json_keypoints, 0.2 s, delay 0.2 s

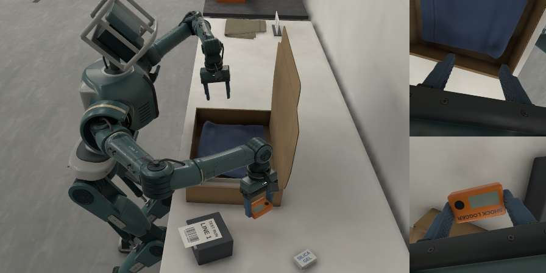R 530 -346 903, 9 -12 -99, -78 -63 1, 74. L 381 146 995, 15 0 -99, -99 -1 -15, 70. Base. Camera 409 -1174 1811, -5 79 -61, 100 7 1
{"right": {"points": [519.8, -331.6, 1021.3, 567.1, -316.8, 902.3, 493.8, -375.7, 903.0]}, "left": {"points": [363.6, 145.8, 1113.3, 336.8, 145.4, 988.0, 425.9, 146.3, 1001.3]}, "base": [0.0, 0.0, 0.000]}

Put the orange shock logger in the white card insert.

{"right": {"points": [511.2, -305.1, 1029.9, 556.0, -300.8, 911.0, 482.6, -342.0, 911.6]}, "left": {"points": [363.7, 146.0, 1113.5, 337.0, 145.5, 988.2, 426.1, 146.5, 1001.6]}, "base": [0.1, 0.1, 0.000]}
